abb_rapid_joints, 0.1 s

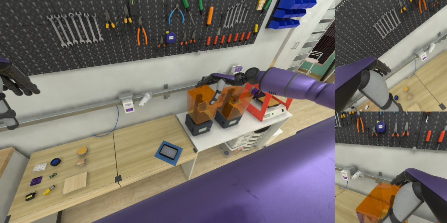R joints 44 76 -55 87 123 -32 -12, 795 -610 1182, 13 56 -82, 98 3 17, 168, tips 33 -22 214, 38 175 221, 6 186 218, -22 185 212, -53 186 177. L joints 86 57 -59 127 69 -98 62, 658 340 1466, 0 0 -100, -100 0 0, 168, tips 26 19 216, 37 -182 218, 7 -183 219, -22 -184 213, -49 -181 180. Torso joints 746. Camera 113 -31 1787, 67 -26 -69, -36 -93 0
T_ROB_R: MoveAbsJ [43.7,75.8,-55.0,86.5,122.9,-31.7,-12.0], vmax, fine, tool0;
T_ROB_R: g_MoveTo 168.0;
T_ROB_R: Set_thumb [33.4,-22.4,213.6];
T_ROB_R: Set_index [38.1,174.9,220.6];
T_ROB_R: Set_middle [6.1,185.6,218.5];
T_ROB_R: Set_ring [-22.4,184.8,212.0];
T_ROB_R: Set_little [-53.2,185.8,177.0];
T_ROB_L: MoveAbsJ [86.4,57.1,-59.4,126.5,69.5,-97.9,62.1], vmax, fine, tool0;
T_ROB_L: g_MoveTo 168.0;
T_ROB_L: Set_thumb [26.4,18.5,216.2];
T_ROB_L: Set_index [36.8,-182.5,218.3];
T_ROB_L: Set_middle [7.0,-183.0,219.2];
T_ROB_L: Set_ring [-21.9,-183.9,212.8];
T_ROB_L: Set_little [-49.0,-180.8,180.0];
Set_torso [745.5];

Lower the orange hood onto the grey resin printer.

T_ROB_R: MoveAbsJ [43.6,75.7,-55.0,86.5,122.9,-31.7,-12.1], vmax, fine, tool0;
T_ROB_R: g_MoveTo 161.9;
T_ROB_R: Set_thumb [26.6,-1.4,217.4];
T_ROB_R: Set_index [37.1,170.8,221.6];
T_ROB_R: Set_middle [7.5,176.4,219.2];
T_ROB_R: Set_ring [-22.4,182.7,213.0];
T_ROB_R: Set_little [-49.4,180.3,180.7];
